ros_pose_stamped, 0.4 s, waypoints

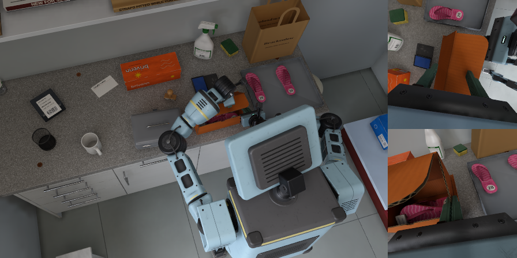R 515 -91 123, 83 3 -56, 3 -100 -1, 2. L 535 8 241, 22 -25 -94, -98 -2 -22, 68. Base. Camera -140 418 1638, 37 -14 -92, -27 -96 4
right_pose: {position: {x: 0.5149, y: -0.0911, z: 0.1226}, orientation: {x: -0.884, y: -0.010, z: -0.468, w: 0.010}}
right_gripper: {position: 0.0019}
left_pose: {position: {x: 0.5350, y: 0.0081, z: 0.2413}, orientation: {x: 0.695, y: -0.700, z: 0.167, w: 0.011}}
left_gripper: {position: 0.0677}
base: {forward: 0.0000, left: 0.0000, turn_left: 0.000}

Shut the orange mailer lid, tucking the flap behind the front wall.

right_pose: {position: {x: 0.5174, y: -0.0932, z: 0.1228}, orientation: {x: -0.888, y: -0.003, z: -0.460, w: 0.007}}
right_gripper: {position: 0.0003}
left_pose: {position: {x: 0.5412, y: 0.0089, z: 0.1901}, orientation: {x: 0.696, y: -0.702, z: 0.153, w: 0.021}}
left_gripper: {position: 0.0682}
base: {forward: 0.0001, left: 0.0001, turn_left: 0.000}
